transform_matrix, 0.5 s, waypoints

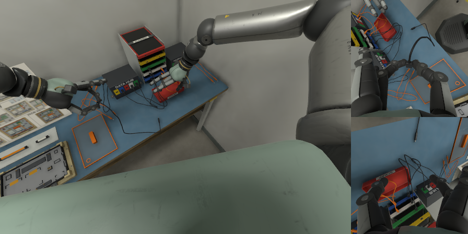R 560 -66 154, 1 47 -88, -26 86 45, 92, tips 0 -58 146, 23 102 129, 0 52 147, -23 102 129. L 446 230 266, 19 -52 -83, -88 29 -38, 8, tips 0 13 143, 23 -87 142, 0 -13 146, -23 -78 145. Base. Camera 119 -12 659, 47 -9 -88, -19 -98 0
right matrix: -0.966 -0.257 0.009 0.560 -0.223 0.855 0.468 -0.066 -0.128 0.450 -0.884 0.154; gripper: 0.092; thumb: 0.000 -0.058 0.146; index: 0.023 0.102 0.129; middle: 0.000 0.052 0.147; ring: -0.023 0.102 0.129
left matrix: -0.437 -0.879 0.189 0.446 -0.805 0.289 -0.517 0.230 0.400 -0.379 -0.835 0.266; gripper: 0.008; thumb: 0.000 0.013 0.143; index: 0.023 -0.087 0.142; middle: 0.000 -0.013 0.146; ring: -0.023 -0.078 0.145
base: 0.000 0.000 0.000

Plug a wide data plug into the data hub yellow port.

right matrix: -0.878 0.422 -0.225 0.590 0.219 0.773 0.595 -0.075 0.426 0.473 -0.772 0.173; gripper: 0.059; thumb: 0.000 -0.043 0.145; index: 0.023 0.103 0.128; middle: 0.000 0.030 0.146
left matrix: -0.945 -0.218 0.245 0.489 -0.318 0.791 -0.522 0.166 -0.081 -0.571 -0.817 0.336; gripper: 0.000; thumb: 0.000 -0.021 0.121; index: 0.023 -0.089 0.140; middle: 0.000 0.039 0.099; ring: -0.023 -0.079 0.145
